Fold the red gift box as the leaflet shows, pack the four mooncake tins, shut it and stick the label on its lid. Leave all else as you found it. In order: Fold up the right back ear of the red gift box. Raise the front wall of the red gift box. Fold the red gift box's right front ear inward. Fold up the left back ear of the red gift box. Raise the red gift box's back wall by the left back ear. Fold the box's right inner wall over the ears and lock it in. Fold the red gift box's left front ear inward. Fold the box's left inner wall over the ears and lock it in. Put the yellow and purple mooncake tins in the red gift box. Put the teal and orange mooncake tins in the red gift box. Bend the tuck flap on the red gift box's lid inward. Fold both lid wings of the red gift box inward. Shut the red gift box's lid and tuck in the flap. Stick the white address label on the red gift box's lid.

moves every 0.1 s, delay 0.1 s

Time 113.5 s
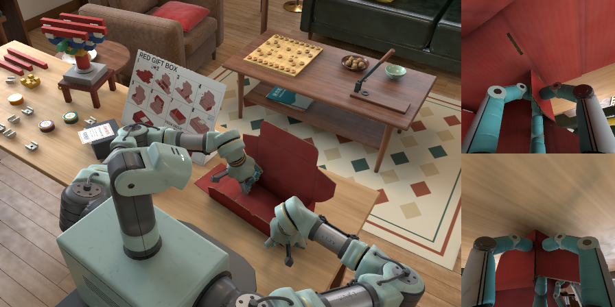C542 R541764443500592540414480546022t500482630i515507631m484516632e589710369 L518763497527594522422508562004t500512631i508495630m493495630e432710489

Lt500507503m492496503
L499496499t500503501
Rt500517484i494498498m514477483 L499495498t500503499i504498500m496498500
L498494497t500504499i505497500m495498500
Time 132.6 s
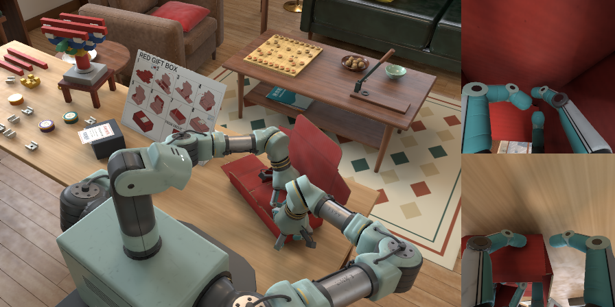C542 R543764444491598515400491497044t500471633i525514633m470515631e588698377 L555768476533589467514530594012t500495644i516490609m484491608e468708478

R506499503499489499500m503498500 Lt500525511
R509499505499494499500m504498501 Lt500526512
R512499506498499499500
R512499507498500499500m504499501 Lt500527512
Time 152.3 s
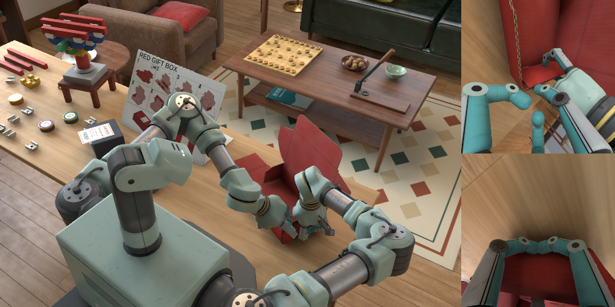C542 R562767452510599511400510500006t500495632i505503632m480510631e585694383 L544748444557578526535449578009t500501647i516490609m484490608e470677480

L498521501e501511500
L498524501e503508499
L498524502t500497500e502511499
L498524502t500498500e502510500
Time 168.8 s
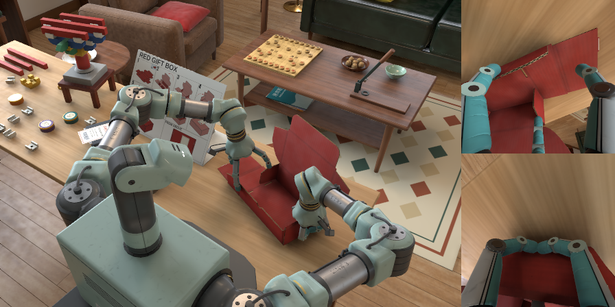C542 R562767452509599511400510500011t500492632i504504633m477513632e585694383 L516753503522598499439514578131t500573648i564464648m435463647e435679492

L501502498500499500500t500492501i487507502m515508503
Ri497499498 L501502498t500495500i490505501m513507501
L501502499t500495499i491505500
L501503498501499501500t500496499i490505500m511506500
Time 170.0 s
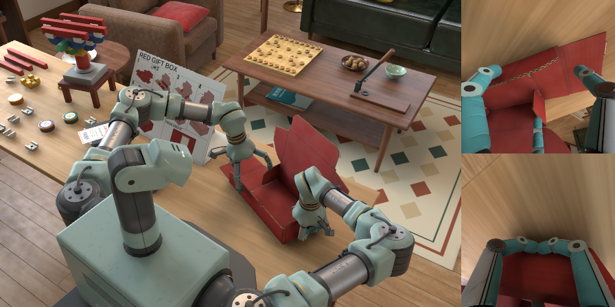C542 R562767452509599511400510500011t500492632i504504632m477513632e585694383 L517754502523597500438515577130t500571647i562464646m434461644e435680492

Lm503503502
Li499500500m504503502
Lm504504502
Lm505504502
Lm505505502
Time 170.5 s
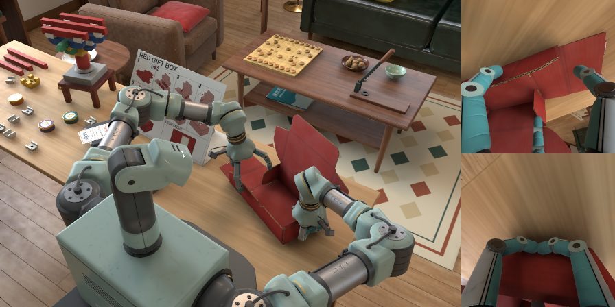C542 R562767452509599511400510500011t500492632i504504632m477513632e585694383 L517754502523597500438515577128t500570647i561464647m435463646e435680492

Lm506504502
Lm506504502
Lm507504502
Lm507504502
Lm508504502
hold
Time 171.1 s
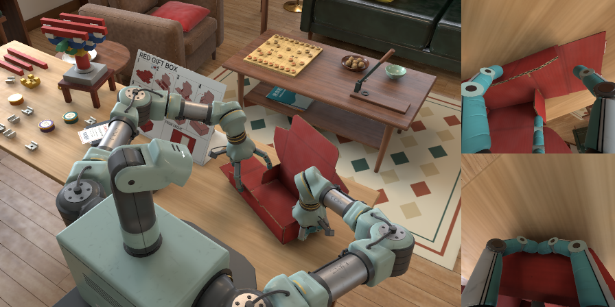C542 R561767452509599511400510500011t500492632i504504632m477513632e585694383 L517754503524597500438515577126t500570647i561464647m437464646e435680492

Lm509505502
hold
hold
Lm508504501
hold
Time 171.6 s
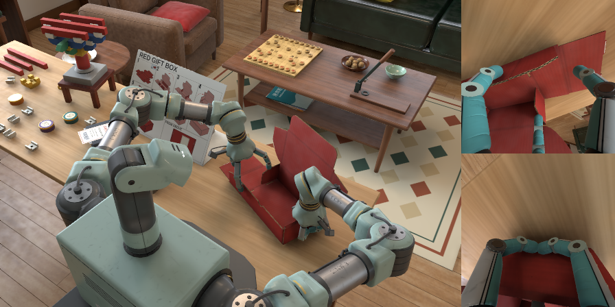C542 R561767452509599511400510500011t500492632i504504632m477513632e585694383 L517754503524597500438515577124t500570647i561464647m439466647e435680492

Lm507503501
hold
Lm505501501
Lm504501501
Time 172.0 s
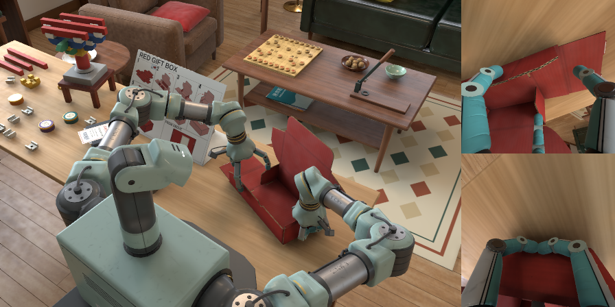C542 R561767452509599511400510500011t500492632i504504632m477513632e585694383 L517754503523597500438515577123t500570647i561464647m441466647e435680492

hold
Lm503501501
hold
hold
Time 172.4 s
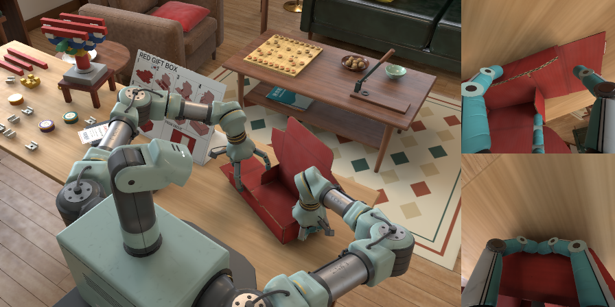C542 R561767452509599511400510500011t500492632i504504632m477513632e585694383 L517754503523597500438515577123t500570647i561464647m441465647e435680492

Lm502501501
hold
Lm502501501
Lm502501501
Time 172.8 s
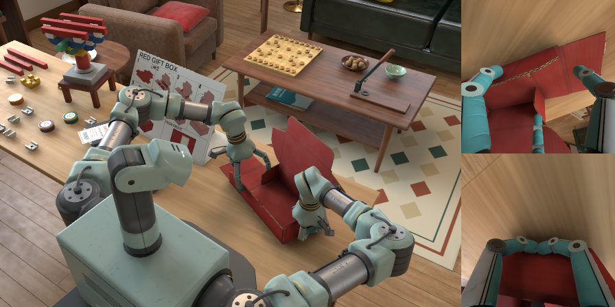C542 R561767452509599511400510500011t500492632i504504632m477513632e585694383 L517754503523597500438515577124t500570647i561464647m440465647e435680492

Lm501501501
Lm501502501
hold
hold
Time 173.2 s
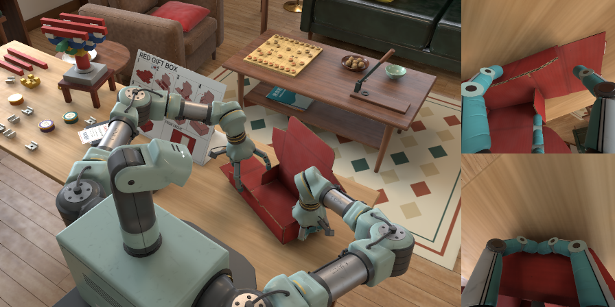C542 R561767452509599511400510500011t500492632i504504632m477513632e585694383 L517754502523597500438515577125t500570647i561464647m439464647e435680492

hold
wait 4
Lm502503500
hold
hold
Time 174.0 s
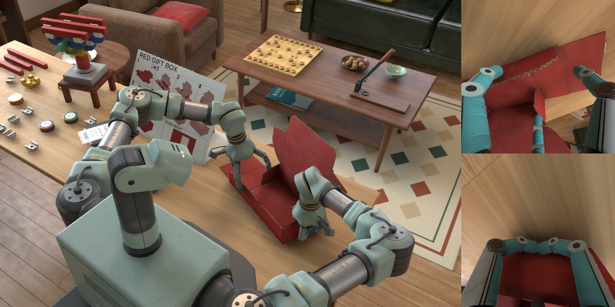C542 R561767452509599511400510500011t500492632i504504632m477513632e585694383 L517754502524597500438515577125t500570647i561464647m439465647e435680492

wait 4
Lm503501501
hold
hold
Lm503501502
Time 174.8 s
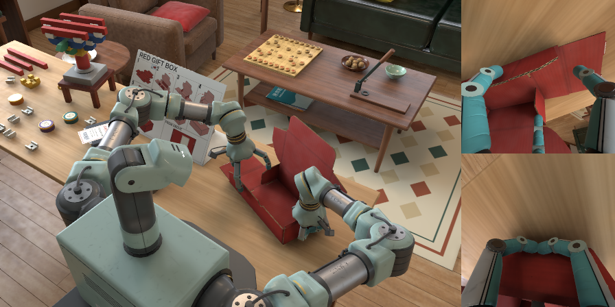C542 R561767452509599511400510500011t500492632i504504632m477513632e585694383 L517754503523597500438515577125t500570647i561464647m438465646e435680492

hold
hold
hold
hold
Lm503503501
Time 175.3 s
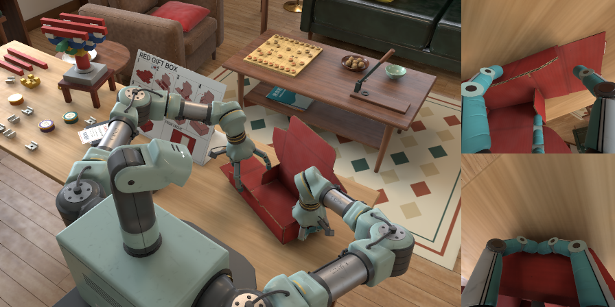C542 R561767452509599511400510500011t500492632i504504632m477513632e585694383 L517754502524597500438515577125t500570647i561465647m439464647e435680492

Li500501500m502502501
Lt500495500i496503500m504503500
L500502498m503502500
L500503498i496502500
L501503497t500498500i499500500m505503500
Li500499500
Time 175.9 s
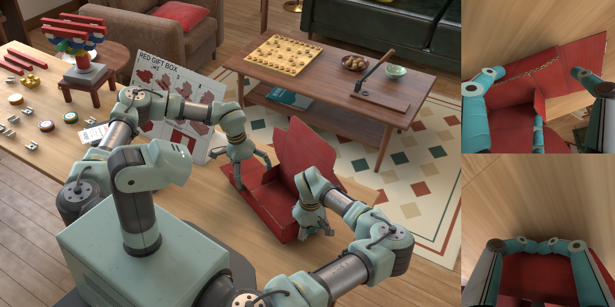C542 R561767452510599511400510500011t500492632i504504632m477513632e585694383 L517754502524597500438515577119t500565647i558467646m438464646e435680492

L501504497t500504500
Lt500501500i496502501m505503502
Lt500495501i489506502m511506503
Lt500488501i482510501m518511503
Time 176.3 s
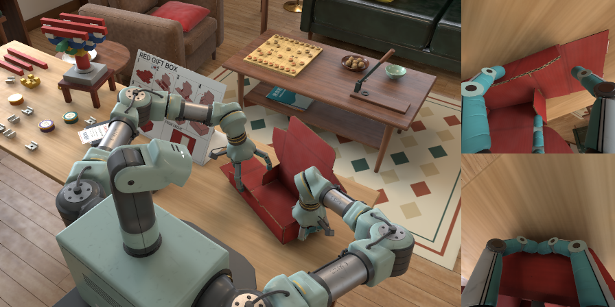C542 R561767452510599511400510500011t500492632i504504632m477513632e585694383 L517754502524597500439515577118t500566647i557468647m439465646e435681492

Lt500486500i479511500m521513502
Lt500489500i482510499m519512501
Lt500493499i483508499m520510500
Lt500511499i506493499m499497500
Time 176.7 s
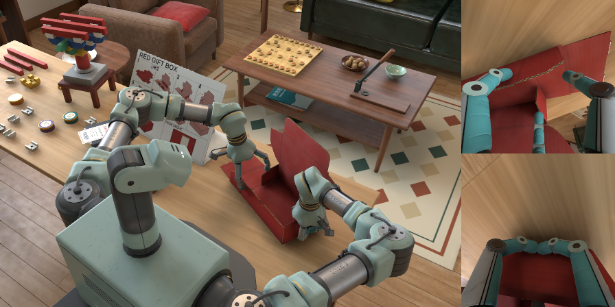C542 R561767452509599511400510500011t500492632i504504632m477513632e585694383 L517755502524597500438515577085t500551647i543477647m454475648e435681492

hold
Li516490499m487492499
Li506497499
hold
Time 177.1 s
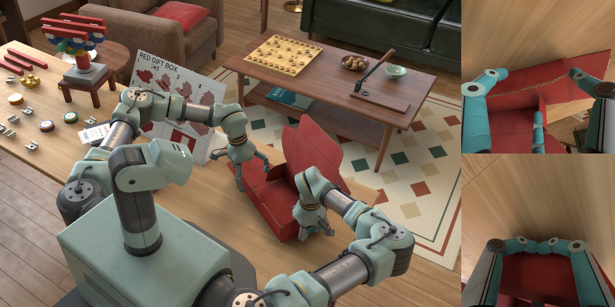C542 R562767452509599511400510500011t500492632i504504632m477513632e586694383 L517756502522597500438514577111t500564646i555468646m446468647e436681492

hold
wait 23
L499493498t500502500i501499500m498499500
L498486498t500510500i509495500m491495500
L498477498t500519500i516491500m484491500
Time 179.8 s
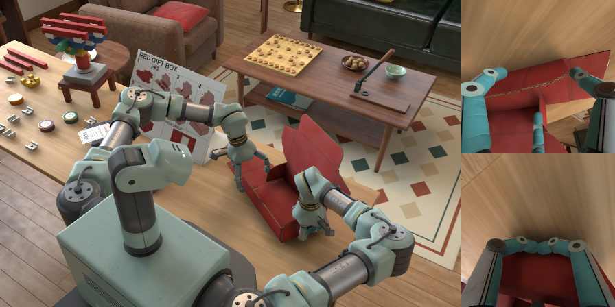C542 R562767452509599511400510500011t500492632i504504632m477513632e585694383 L517754502522597500438514577116t500567647i557467647m443467647e436680492

L499471499t500515500i514492500
L500468499
L501469500t500502500
L501478499
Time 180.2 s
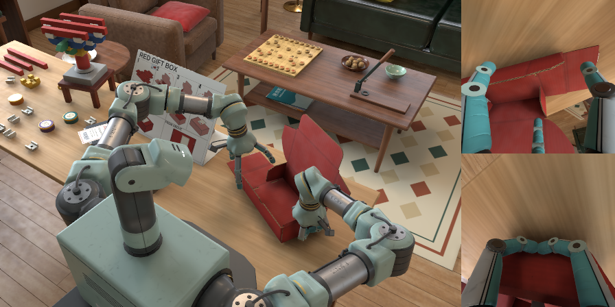C542 R562767452509599511400510500011t500492632i504504632m477513632e585694383 L517744502522597500438514577142t500582647i571459646m429459647e435674492

L500488499
hold
Lt500499500
hold
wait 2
